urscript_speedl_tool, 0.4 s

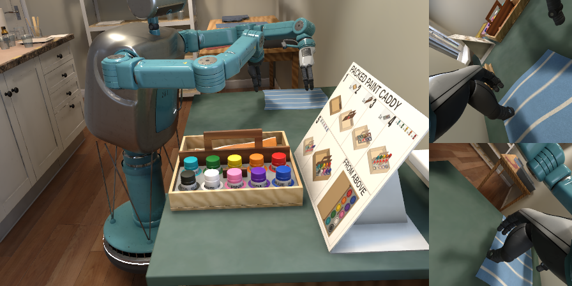R 134 438 1438, 11 99 -2, 13 0 99, 52, tips 15 13 125, 21 80 125, 4 81 125. L 329 439 1412, 13 99 -3, 14 1 99, 53, tips 15 -13 124, 21 -80 125, 4 -81 125. Base. Camera 518, -3 42 90, 100 7 0

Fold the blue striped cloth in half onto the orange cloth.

speedl(in_tool([-0.089, 0.103, 0.063, 0.00, 0.02, -0.05]), a=5) # right
rq_move(113) # right
set_thumb([0.000, -0.003, 0.000]) # right
set_index([0.000, 0.000, 0.000]) # right
set_middle([0.000, 0.000, 0.000]) # right
speedl(in_tool([-0.085, 0.114, 0.065, 0.00, 0.00, -0.04]), a=5) # left
rq_move(113) # left
set_thumb([0.000, 0.000, 0.000]) # left
set_index([0.000, 0.000, 0.000]) # left
set_middle([0.000, 0.000, 0.000]) # left
set_base([0.000, 0.000, 0.000])
